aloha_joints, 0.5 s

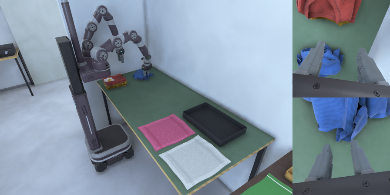R joints -13 69 2 79 35 29 61, 535 -18 858, 4 29 -96, 98 17 9, 36. L joints -5 27 5 134 -1 13 7, 352 164 994, 2 0 -100, -1 100 0, 60. Torso joints 790. Base. Camera -260 -1556 1629, 38 76 -52, 87 -49 -7
[-0.091, 0.467, 0.086, 2.333, -0.024, 0.235, 0.124, 0.64, -0.224, 1.204, 0.030, 1.379, 0.610, 0.499, 1.072, 0.38, 0.790, 0.000, 0.000, 0.000]

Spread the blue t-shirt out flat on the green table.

[-0.095, 0.454, 0.097, 2.357, -0.025, 0.216, 0.129, 0.64, -0.245, 1.291, -0.010, 1.300, 0.470, 0.552, 1.403, 0.38, 0.790, 0.000, 0.000, 0.000]
